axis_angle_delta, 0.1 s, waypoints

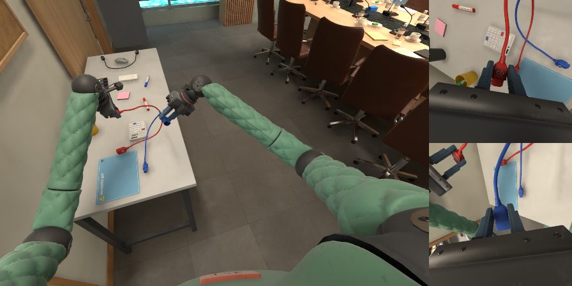R 782 15 269, 3 77 -64, 12 -64 -76, 27. L 895 221 252, 41 -11 -90, -90 -20 -39, 27. Base. Camera 141 -21 827, 62 -17 -76, -27 -96 0

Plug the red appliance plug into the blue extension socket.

right position: 6.3 1.3 2.7; rotation: 0.96 0.22 0.17 28.2; gripper: 0.0
left position: -5.1 -11.3 -3.4; rotation: -0.04 -0.40 -0.92 34.7; gripper: 0.0
base: 0.0 0.0 0.0
